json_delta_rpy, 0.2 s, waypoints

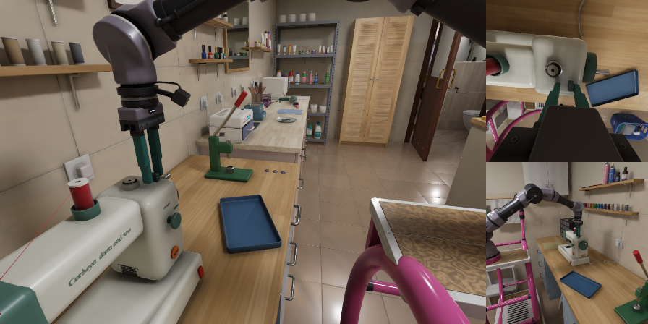R 194 633 292, 0 0 -100, 100 0 0, 27. Camera -200 332 499, 89 25 -37, 26 -97 -2

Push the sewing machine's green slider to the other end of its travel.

{"arm": {"position": {"x": -0.6, "y": 0.1, "z": 3.6}, "rotation": {"roll": 0.0, "pitch": 0.1, "yaw": 0.0}}}
